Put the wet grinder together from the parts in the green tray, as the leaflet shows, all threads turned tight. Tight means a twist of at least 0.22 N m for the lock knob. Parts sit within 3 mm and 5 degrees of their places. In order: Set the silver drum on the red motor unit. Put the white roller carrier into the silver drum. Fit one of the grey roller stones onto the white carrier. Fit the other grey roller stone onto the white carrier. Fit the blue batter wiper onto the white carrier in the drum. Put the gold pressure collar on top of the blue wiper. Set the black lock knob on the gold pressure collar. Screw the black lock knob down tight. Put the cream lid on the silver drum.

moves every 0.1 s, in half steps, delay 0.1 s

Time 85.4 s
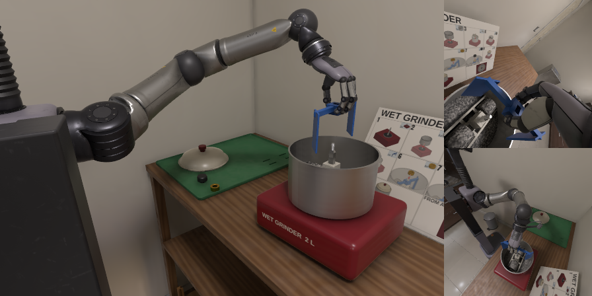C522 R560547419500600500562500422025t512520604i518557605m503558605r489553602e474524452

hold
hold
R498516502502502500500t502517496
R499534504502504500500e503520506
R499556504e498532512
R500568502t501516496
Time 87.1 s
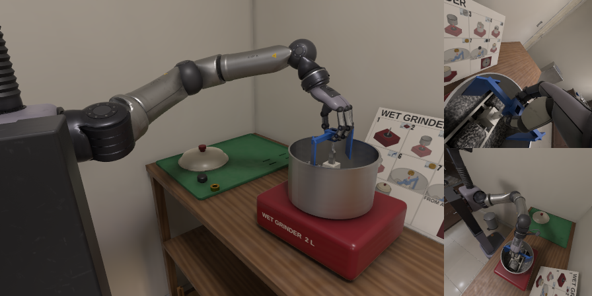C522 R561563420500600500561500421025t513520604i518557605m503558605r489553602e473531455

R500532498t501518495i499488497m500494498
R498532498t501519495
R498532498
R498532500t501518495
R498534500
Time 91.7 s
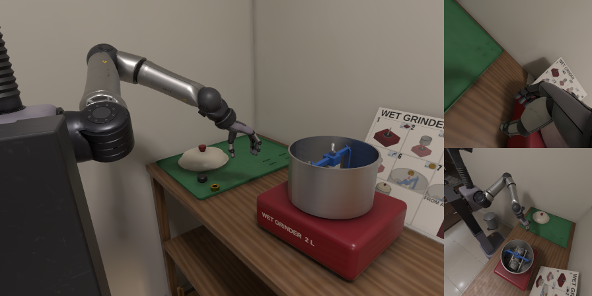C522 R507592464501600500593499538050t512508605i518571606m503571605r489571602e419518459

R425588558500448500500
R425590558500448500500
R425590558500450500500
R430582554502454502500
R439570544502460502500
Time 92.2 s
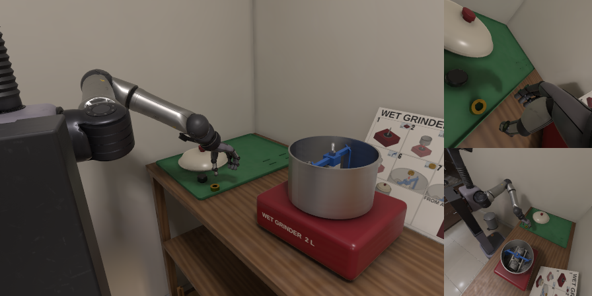C522 R491611477501600500572500570050t512508605i518571606m503571605r489571602e410534462

R458548530500470500500
R476526515500484500500
hold
hold
hold
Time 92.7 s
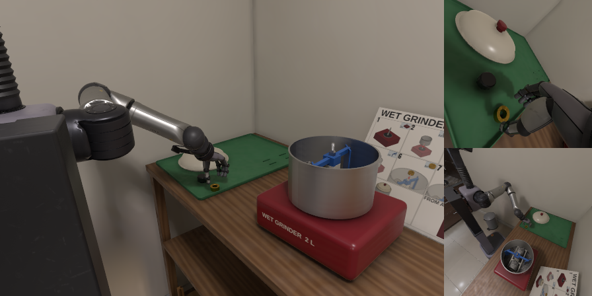C522 R484620482500600500559500580050t512508605i518571606m503571605r489571602e406543461

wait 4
R500498498
hold
hold
R497518496500498500500
R495536495
R495546495
R496542497
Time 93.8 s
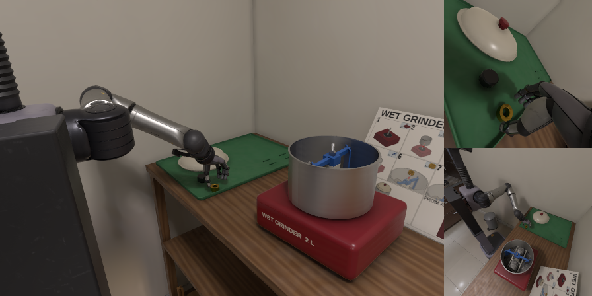C522 R484623482500600500559500581050t512508605i518571606m503571605r489571602e407545461

R498526498
hold
hold
hold
Rt500504500i500496500m500496501r500496500
Rt500512500i500488500m500488501r500488500
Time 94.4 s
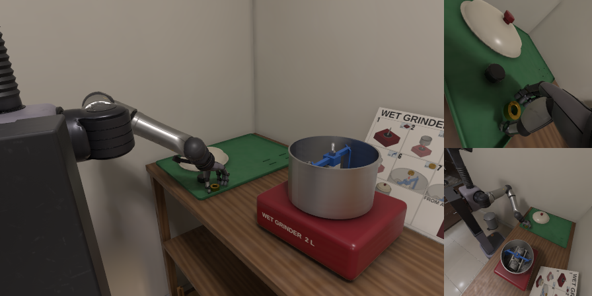C522 R484628482500600500559500581050t512508605i518571606m503571605r489571602e407549462

Rm500488500
Rt500501500i500498500m500498500r500494500
Rt501512497i499493498m500496498r500496500
Rt502524492i499487496m500493497
Rt504536485i499479493m500487496
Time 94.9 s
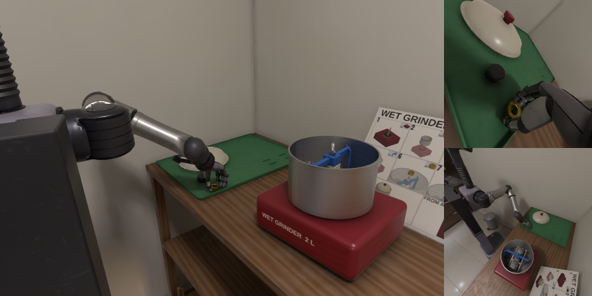C522 R484628481500600500559500581028t513520604i518560605m503561605r489560603e407549462

Rt504535484i499478493m501488496r500495500
R500494498t504532486
R503472494t503529488i499480493
R511444489500502500500t502524491i500483495m501490497
R527418474500504500500t502518494i501488497m500492498
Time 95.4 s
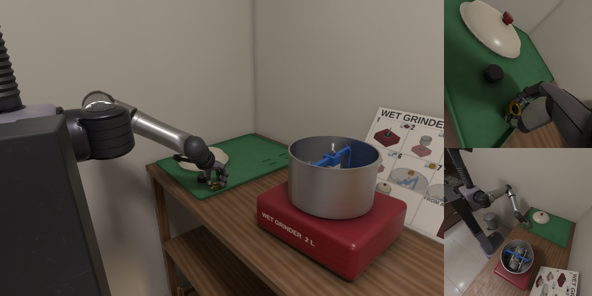C522 R484627481500600500559500581024t513523604i517559605m503560605r489555603e407549462

R547406459500506500500t501513496i501491498m500494499
R562404447500508500500t501509498i500493499m500495499
R571408440500510500500t500506499i499495499m501496499
R572410438500510500500t500504499i499496499m500497499
R572410438500510500500
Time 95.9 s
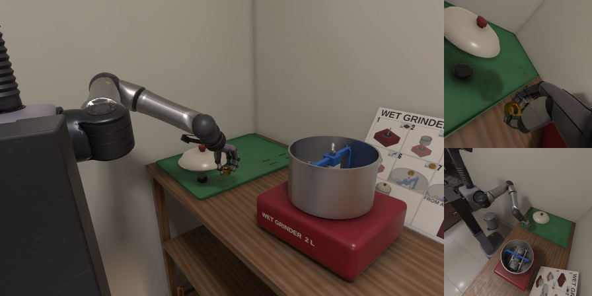C522 R496607472500600500563500578026t512520604i518559605m503560605r489554603e414537464

R572408438500510500500t501508498m500497499e569458505
R572410438500510500500t501513497i499493499m501496499
R574410438500510500500t502519495i499490498m501494499
R572410438500510500500t502520494i499488497m501493498
R572410438500510500500m500492497r500499500
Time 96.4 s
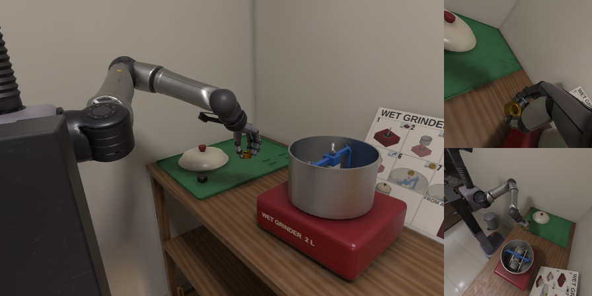C522 R512588459500600500569500573025t513522604i517559605m503560606r489554603e429527465

R572410438500510500500t501517495m500492497e575466488
R574410438500510500500t501515496i500489497m500493498e579472484
R576414435500510498500t501513497i500491498
R580422433500512498500t501512497i500492498m501494498
R585434428500512498500t500510498i499493499m501495499
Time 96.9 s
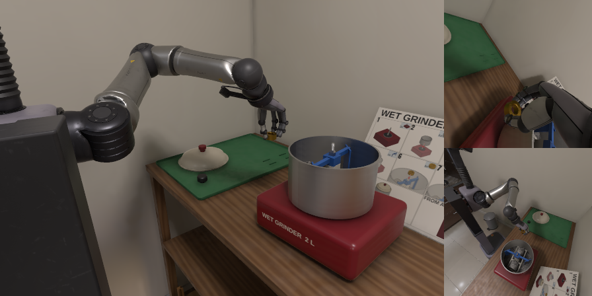C522 R528569446500600500574500567025t513521604i518559605m503559605r489553602e446519461

R591452423500512500500t500509498i499494499e602488462
R594470419500512500500t500508498m500496499
R598488418500514500500t500507499i500495499
R596498421500514498500t500506499i500496499m500497499
R583502428500512498500
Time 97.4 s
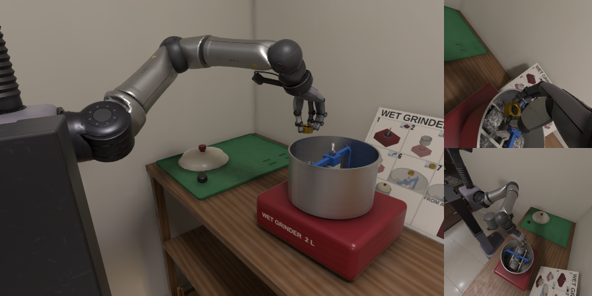C522 R549561429499600500580500560026t512520604i518558605m503559605r489553602e467516452

R567502443500510498500i500497499
R540500464
Re522512487
Rt501509498i499496499
Ri499495499m500496499
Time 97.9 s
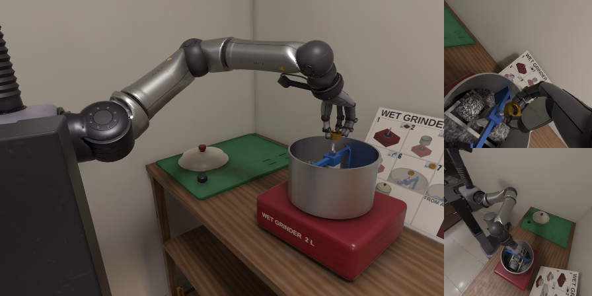C522 R560562420500600500583500556027t512520604i518558605m503559605r489553602e480518444

Rt501510498
R498498500t501510498i500494499
R498506500498500498500t501511498m501496499
R496520503496500499500t501510498
R494534503496500497500
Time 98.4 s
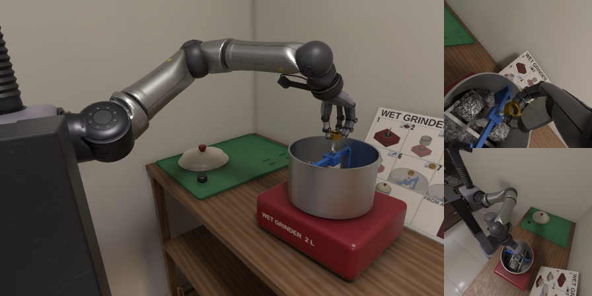C522 R560562420500600500583500556026t513520604i518559605m503559605r489553602e480518444

R496540503t500508498i499495499
R496542501t500507499i499496499
R498540500t500506499m500497499
R498532498
Ri500497499
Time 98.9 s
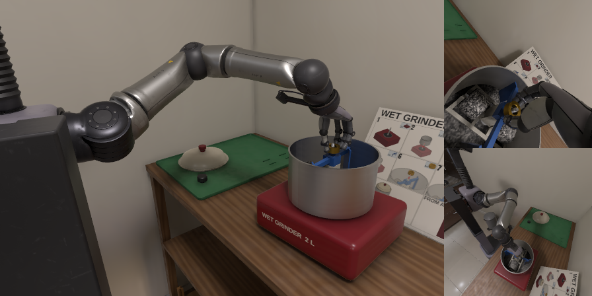C522 R560571420502600498583500556027t513520605i517558605m503559605r489553602e479520445

R496506501
hold
Rt500508498i500496499
Rt500509498i500495499m500496499
Rt500510498
